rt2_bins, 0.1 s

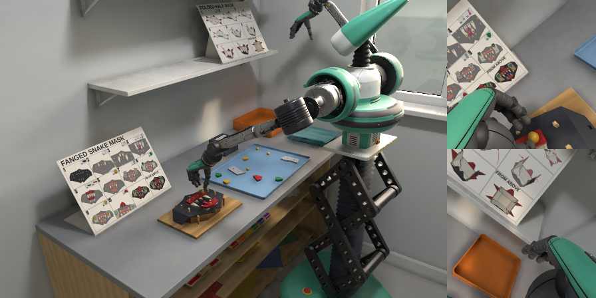R 509 -333 570, 0 0 -100, 99 10 0, 96, tips 15 -12 123, 21 106 124, 4 106 125, -13 107 122, -28 104 102. L 355 549 104, 1 -1 -100, -99 -12 -1, 20, tips 15 -29 125, 24 -65 126, 7 -64 126, -10 -40 62, -22 -40 56. Base. Camera -637 1414 827, 65 -65 -40, -71 -70 -2

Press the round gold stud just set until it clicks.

0 128 128 128 128 128 128 0 128 128 128 128 128 128 128 128 128 128 128 128 128 128 128 128 128 128 128 128 128 214 128 125 128 128 131 128 128 131 128 128 128 130 128 129 130 128 128 128
